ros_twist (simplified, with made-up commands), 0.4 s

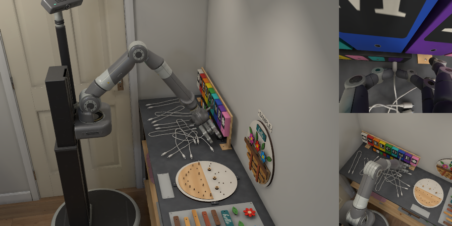R 760 -39 896, 55 -9 -83, -1 -99 10, 4, tips 0 -16 159, 30 95 176, 0 11 161, -30 95 176. Base. Camera 216 -1890 2144, 13 85 -50, 99 -16 -1

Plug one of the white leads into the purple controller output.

twist: {linear: {x: 0.000, y: 0.000, z: 0.000}, angular: {x: 0.00, y: 0.00, z: 0.00}}
gripper: {position: 0.000}
thumb: {thumb_x: 0.000, thumb_y: 0.008, thumb_z: -0.006}
index: {index_x: 0.000, index_y: 0.000, index_z: 0.000}
middle: {middle_x: 0.000, middle_y: -0.011, middle_z: -0.011}
ring: {ring_x: 0.000, ring_y: 0.000, ring_z: 0.000}
cmd_vel: {linear: {x: 0.000, y: 0.000}, angular: {z: 0.000}}
